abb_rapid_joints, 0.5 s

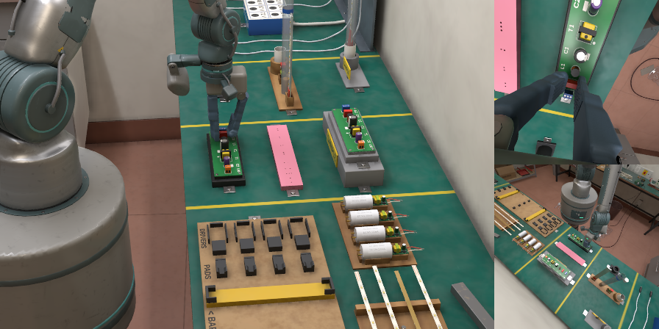R joints -5 38 118 -1 24 -43, 498 39 841, 0 -1 -100, -76 65 0, 17. Torso joints 197. Camera -552 -1065 1734, 60 59 -54, 69 -72 0
MoveAbsJ [-4.9,38.0,118.3,-1.1,23.8,-43.2], vmax, fine, tool0;
g_MoveTo 16.7;
Set_torso [196.5];

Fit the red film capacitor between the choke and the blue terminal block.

MoveAbsJ [-5.1,38.1,118.1,-1.1,23.9,-43.1], vmax, fine, tool0;
g_MoveTo 9.9;
